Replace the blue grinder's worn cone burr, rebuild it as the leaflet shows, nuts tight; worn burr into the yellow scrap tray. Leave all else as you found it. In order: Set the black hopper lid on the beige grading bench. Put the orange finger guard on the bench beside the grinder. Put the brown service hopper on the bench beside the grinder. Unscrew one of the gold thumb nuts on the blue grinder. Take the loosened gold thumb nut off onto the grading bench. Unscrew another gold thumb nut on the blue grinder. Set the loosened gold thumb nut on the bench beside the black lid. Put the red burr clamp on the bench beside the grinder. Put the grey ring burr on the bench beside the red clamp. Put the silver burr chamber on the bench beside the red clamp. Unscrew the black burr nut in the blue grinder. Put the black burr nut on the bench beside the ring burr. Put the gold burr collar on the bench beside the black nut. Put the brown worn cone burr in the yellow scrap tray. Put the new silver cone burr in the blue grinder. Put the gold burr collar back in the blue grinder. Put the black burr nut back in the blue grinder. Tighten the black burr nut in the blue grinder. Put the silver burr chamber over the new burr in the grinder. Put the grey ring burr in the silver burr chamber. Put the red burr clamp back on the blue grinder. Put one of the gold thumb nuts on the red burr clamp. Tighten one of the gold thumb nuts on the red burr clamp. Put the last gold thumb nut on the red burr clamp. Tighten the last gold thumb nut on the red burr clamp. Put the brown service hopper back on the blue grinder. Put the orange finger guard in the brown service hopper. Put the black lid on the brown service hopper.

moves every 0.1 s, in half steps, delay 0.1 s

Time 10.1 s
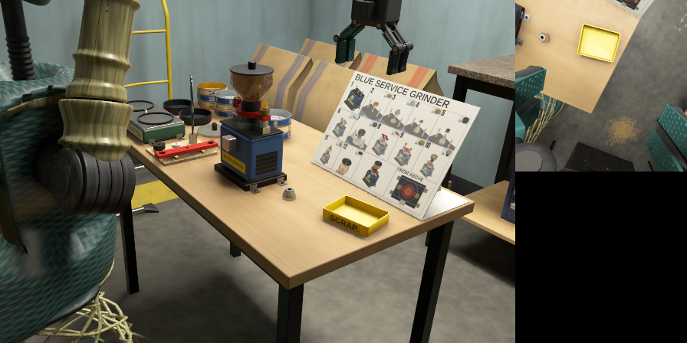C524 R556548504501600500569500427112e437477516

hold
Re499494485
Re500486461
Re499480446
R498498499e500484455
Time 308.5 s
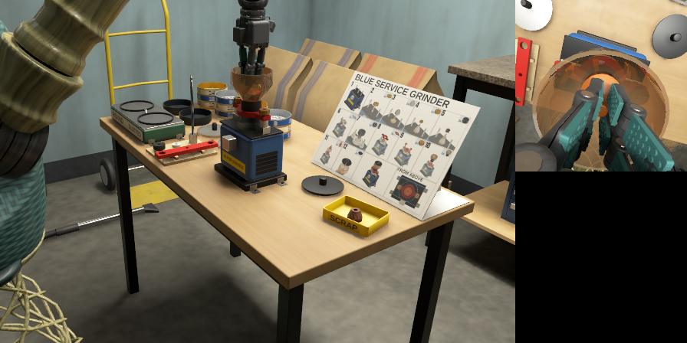C524 R497573579500600500556500417008e475465473

R500500500
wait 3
R499500502500500500520
hold
hold
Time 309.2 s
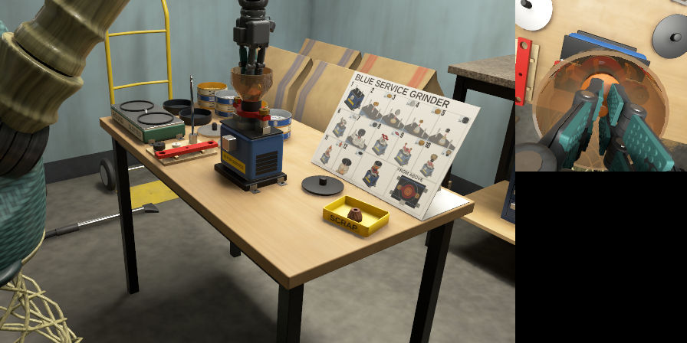C524 R497573579500600500556500417009e475465473

R500500500
R500494500
R500480500
R498464499
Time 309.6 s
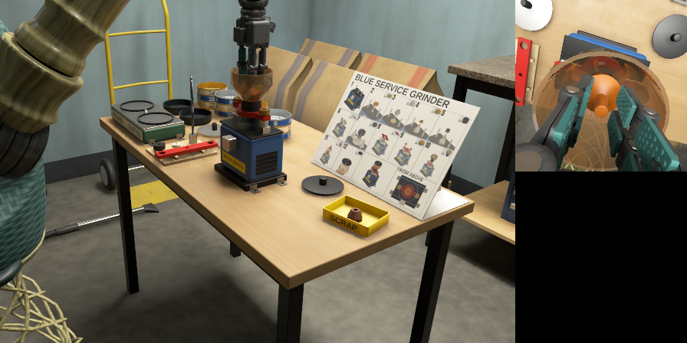C524 R497573579500600500556500417028e474465473

R498450499
R508442496500500500503
R531438490e503496475
R561446480500500500504e518504470
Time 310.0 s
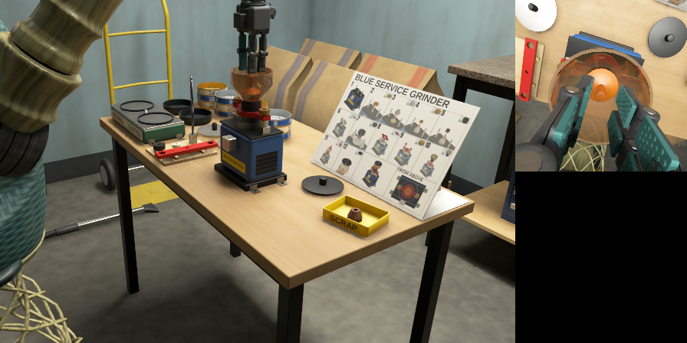C524 R498563579500600500556500417031e472462470

R591468468e531516469
R611494460498500499504e542528473
R613528461
R603556466500500500503
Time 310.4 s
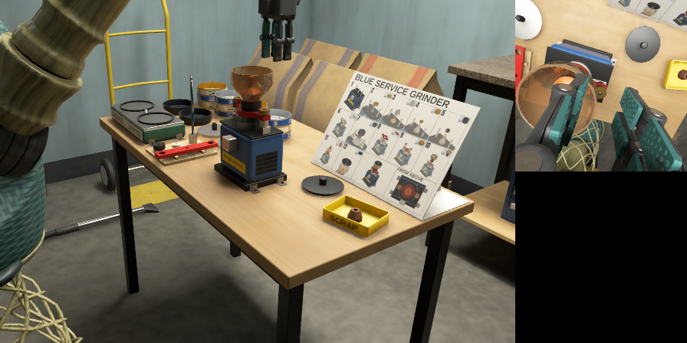C524 R516556572500600500556500417039e478465463

R591580468
R576596473e549548499
R561608480e547550505
R548616486501498498500e543550512
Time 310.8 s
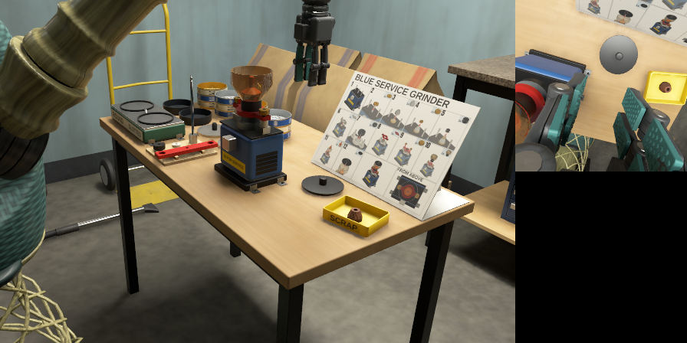C524 R536572565499600500556500417042e489475462

R537622488e539550517
R525624490e535552522
R517628494e533554525
R512624496e532554529
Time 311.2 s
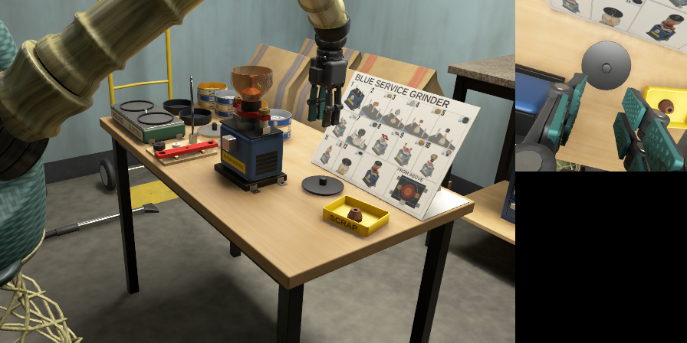C524 R545597562499600500556500417042e498486465

R507616498e527550530
R503598499e522544527
R500568500e515532518
R497540501
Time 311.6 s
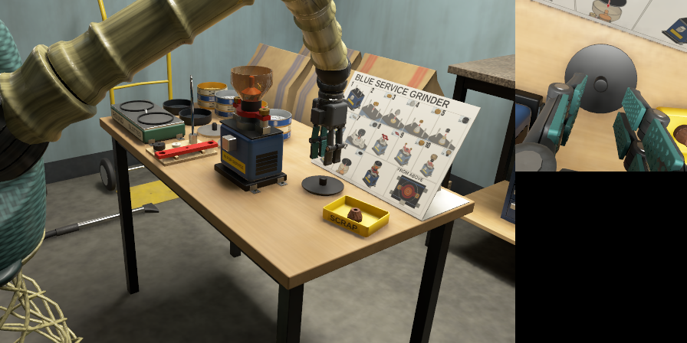C524 R547622561499600499557500418042e504497471

hold
R498502499
hold
R500500500
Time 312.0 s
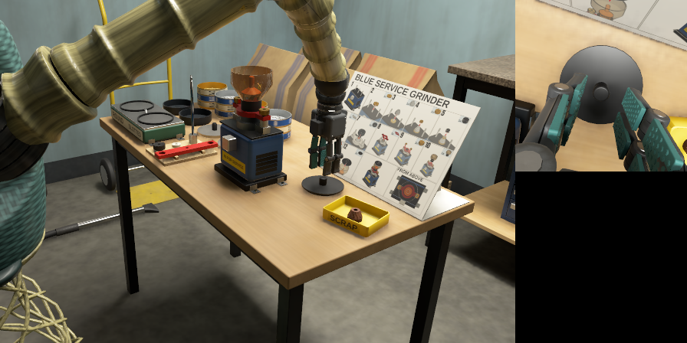C524 R547627561500600500557500417042e505500473

R499506502
R499518502
R499528502
R501530503
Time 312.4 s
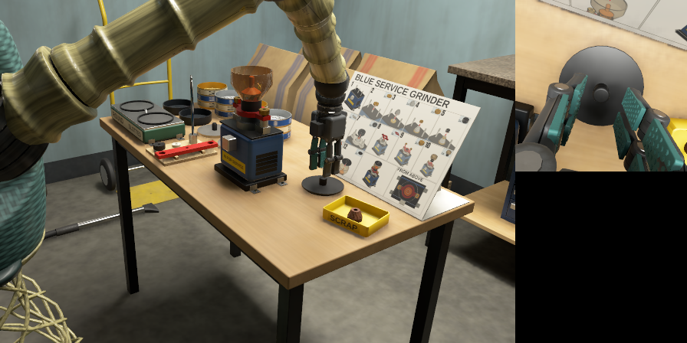C524 R547629561500600500557500418042e505501474

R501526503
R500524500
R498520499
R498510499
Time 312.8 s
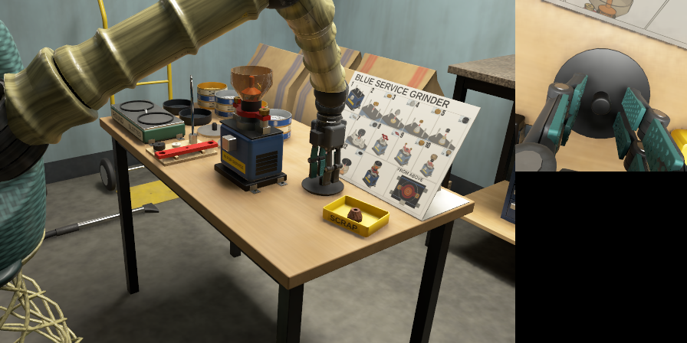C524 R547635562500600500557500418042e506504476

hold
hold
R499498502500500500471
hold
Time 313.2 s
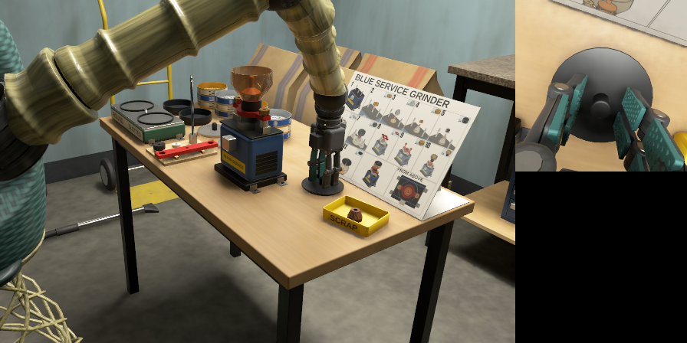C524 R547637561500600500557500418042e506504476

hold
hold
hold
hold
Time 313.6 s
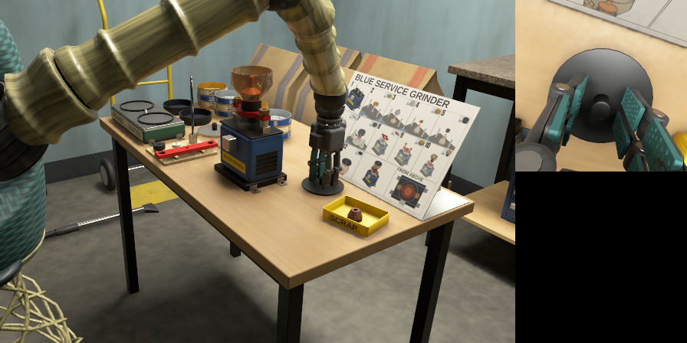C524 R547637562500600500557500418034e506504476

hold
hold
hold
hold
R498480499
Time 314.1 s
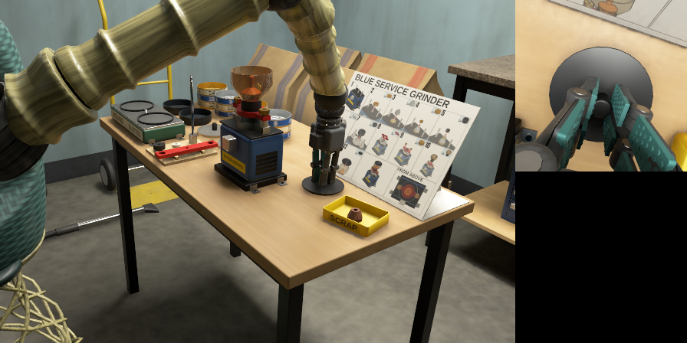C524 R547637562500600500557500418017e506504476

R498456499e494480481
R497420501e489464472
R496394500e480450469
R493376502e471442468
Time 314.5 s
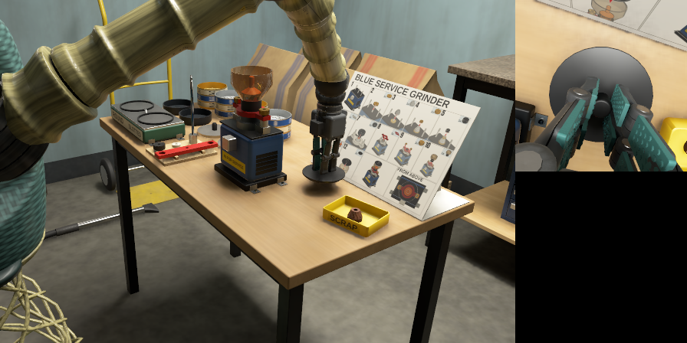C524 R547624562500600500556500417017e505500473

R490370505e469442469
R485366507e466442470
R480366507e465444474
R473368509e461446479
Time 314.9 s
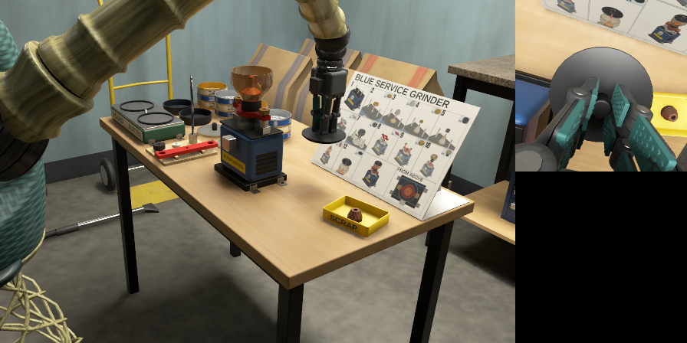C524 R544597563500600500557500418017e499487466

R466370511e460448483
R455374517e457450488
R445380520e455450494
R429390525e451450499
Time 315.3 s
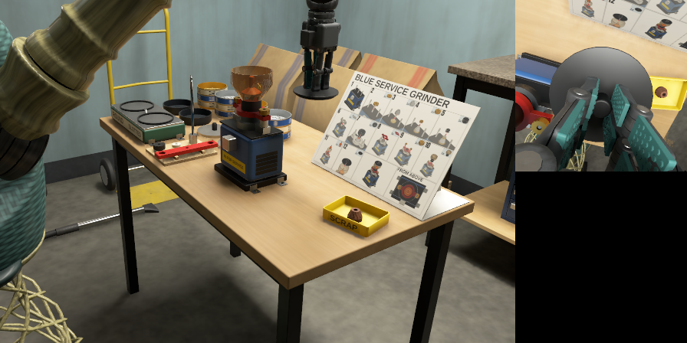C524 R536569565500600500557500418017e490476461

R412406531e449454504
R396434538e448458513
R384462542e450462520
R387496539e457470524
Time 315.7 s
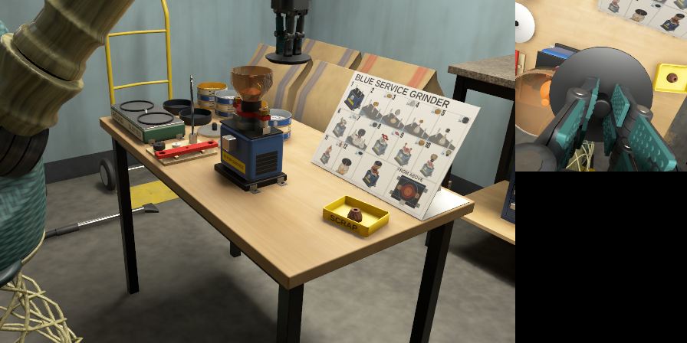C524 R517551572500600500557500418017e479465462

R399520535500502500500e466480528
R429532525
R460528515
R483516506
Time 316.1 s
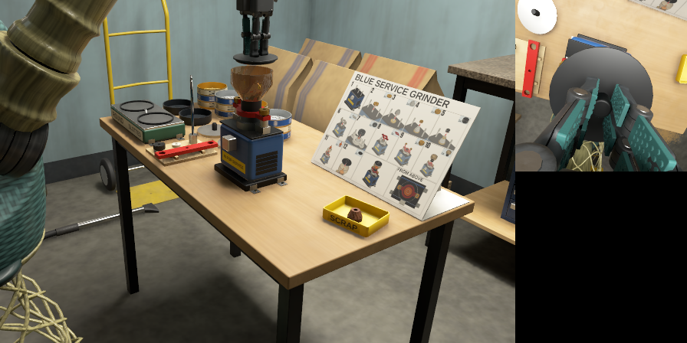C524 R498555579501600500556499417017e471460468

R496506500
hold
hold
R498512499
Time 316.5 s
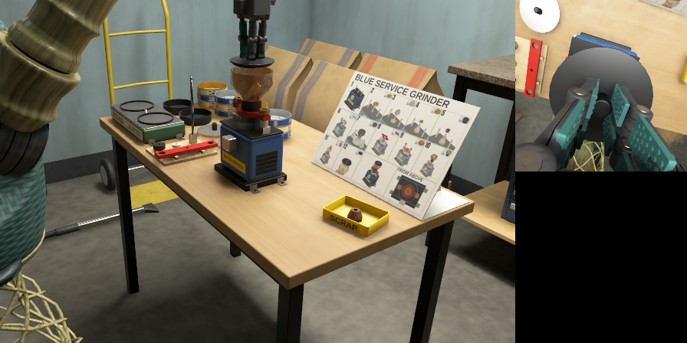C524 R497556579500600500556500417017e471460468

R498522499
R498524499
R498520499
R498516499
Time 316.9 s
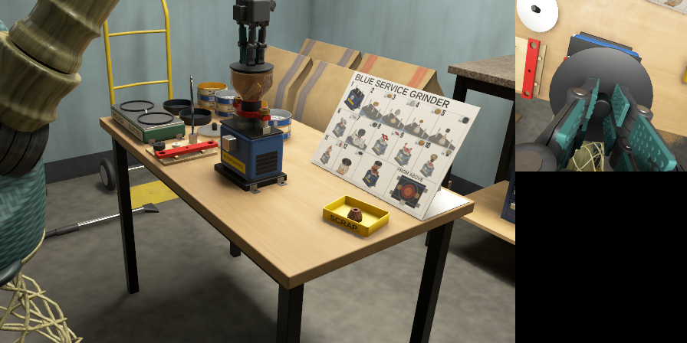C524 R497561579500600500556500417017e471461469

R500512500
R500508500
hold
hold
R500500500
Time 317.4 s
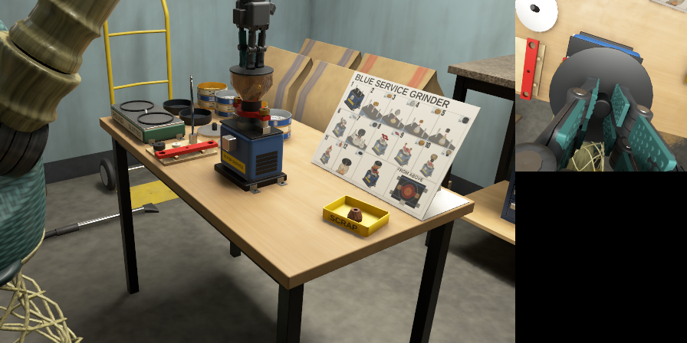C524 R497562579500600500556500417017e471461470

hold
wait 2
R500500500500500500525
hold
hold
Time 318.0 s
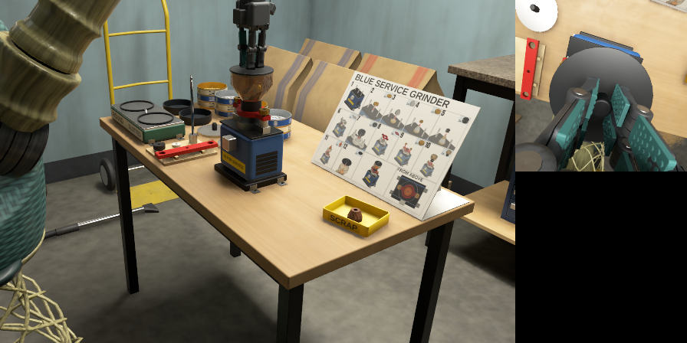C524 R497562579500600500556500417022e471461470

hold
R499494502
R499478502
R496458499
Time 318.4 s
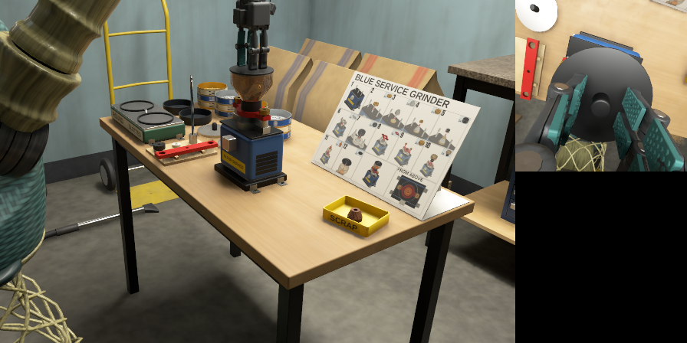C524 R497562579500600500556500417043e471461470

R489440494
R475436482500500500531e479478471
R444450462e471470453
R419470444498500499540e462464441
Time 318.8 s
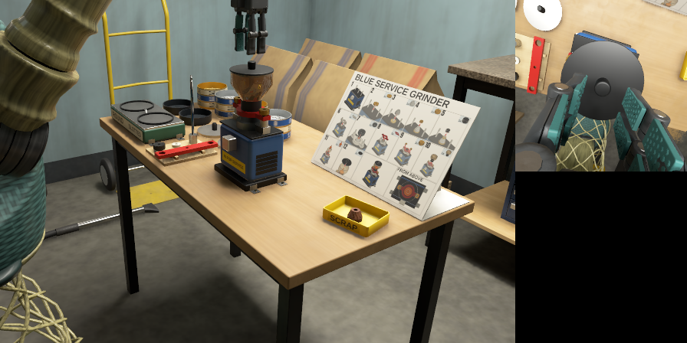C524 R494551577500600500556500417046e468458465

R408482438498500499536e459464438
R418490446500500500525
R443494459
R467496475
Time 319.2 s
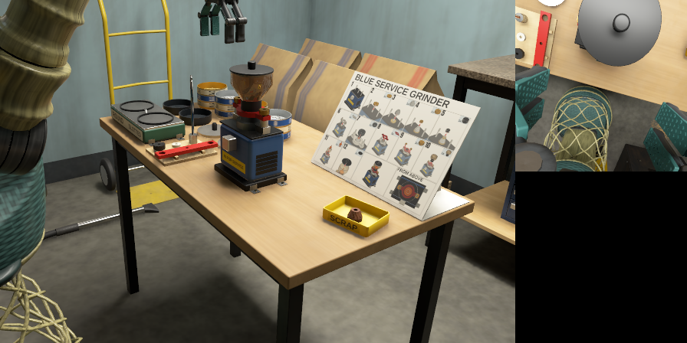C524 R476546566501600501556500417112e459450453

R485500490
hold
hold
hold
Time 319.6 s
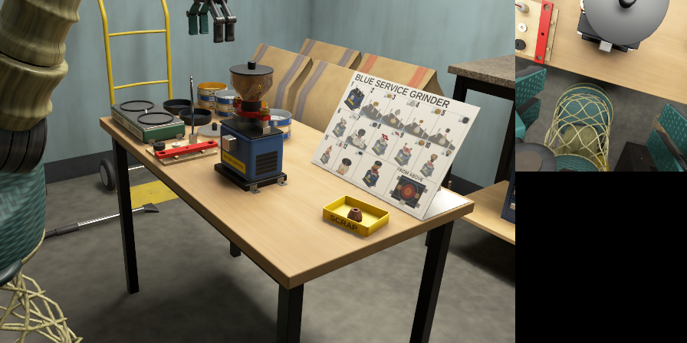C524 R472546562500600500556500417112e456448450

hold
hold
hold
hold
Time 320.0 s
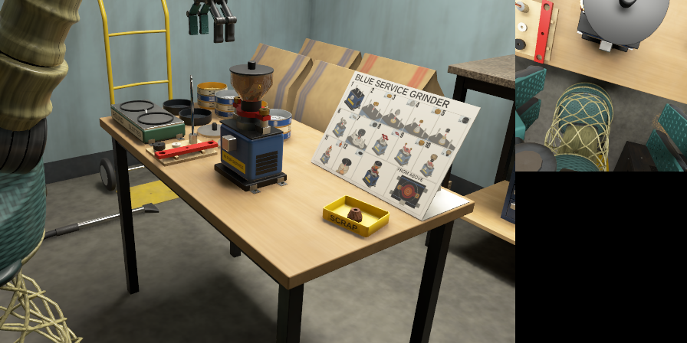C524 R472546562500600500556500417112e457449450

hold
hold
hold
hold
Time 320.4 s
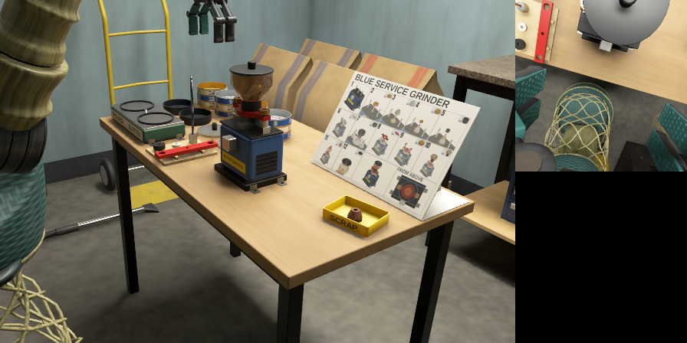C524 R472546562500600500556500417112e457449450

done
